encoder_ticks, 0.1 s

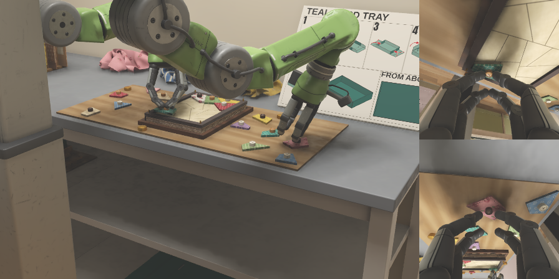R joints 22 0 42 61 139 148 -83, 485 -280 38, -4 34 -94, -99 -13 0, 20, tips 18 -18 147, 18 18 147, -18 18 147, -18 -18 147. L joints -17 -14 73 42 133 150 -100, 418 33 66, -30 -16 -94, 51 -86 -2, 11, tips 19 13 146, 18 -14 147, -18 -7 147, -18 6 147. Torso joints 740. Base. Camera -604 -762 476, 78 51 -37, 55 -84 0
2300,2051,2528,2744,3630,3730,1099,20,18,-18,147,18,18,147,-18,18,147,-18,-18,147,1856,1889,2873,2522,3565,3753,914,11,19,13,146,18,-14,147,-18,-7,147,-18,6,147,740,0,0,2048

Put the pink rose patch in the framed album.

2300,2056,2513,2748,3642,3713,1110,11,18,-14,147,18,13,147,-18,13,147,-18,-13,147,1856,1892,2869,2523,3567,3751,916,0,19,11,146,18,-11,146,-18,-4,145,-18,4,146,740,0,0,2048
